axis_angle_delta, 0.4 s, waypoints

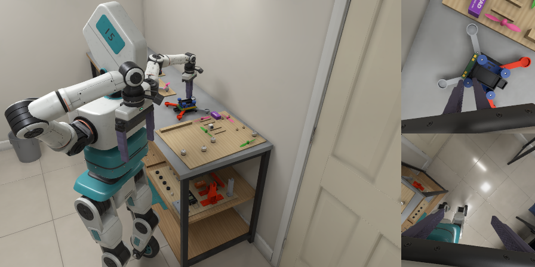R 318 -194 403, 0 0 -100, 0 -100 0, 128. L -39 803 83, 0 0 -100, 6 -100 0, 24. Base. Camera 881 -875 1020, -37 75 -54, 89 46 3

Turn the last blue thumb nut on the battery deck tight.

right position: 0.0 0.1 0.0
left position: 0.0 0.0 -0.4; rotation: 0.00 0.00 -1.00 52.3; gripper: 0.0
base: 0.0 0.0 0.0
